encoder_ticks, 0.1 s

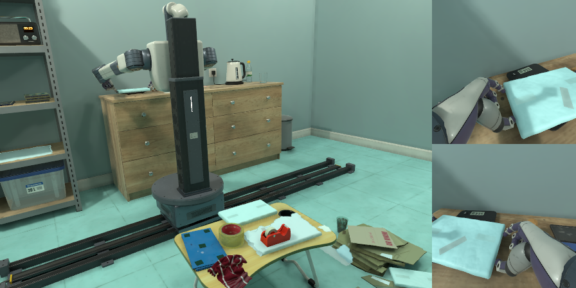R joints 72 6 -49 37 63 -48 32, 810 -14 814, 3 60 -80, 100 -4 1, 33, tips 13 20 124, 20 93 125, 6 44 75, -10 40 66, -22 40 59. L joints 76 29 -59 37 89 -50 9, 807 263 819, 7 -53 -85, -100 -6 -5, 32, tips 17 -16 125, 20 -91 126, 5 -35 75, -9 -33 67, -20 -34 60. Torso joints 524. Base. Camera -1620 547 978, 87 -41 -27, -44 -90 -5
2871,2113,1491,2468,2761,1502,2411,33,13,20,124,20,93,125,6,44,75,-10,40,66,-22,40,59,2908,2377,1381,2470,3062,1474,2151,32,17,-16,125,20,-91,126,5,-35,75,-9,-33,67,-20,-34,60,524,0,0,2048

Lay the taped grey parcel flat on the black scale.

2872,2115,1490,2476,2760,1500,2416,32,18,20,124,22,90,126,6,43,74,-10,40,66,-21,40,59,2908,2379,1380,2477,3059,1474,2157,32,23,-15,125,22,-90,126,5,-35,75,-10,-34,66,-20,-34,60,523,0,0,2048
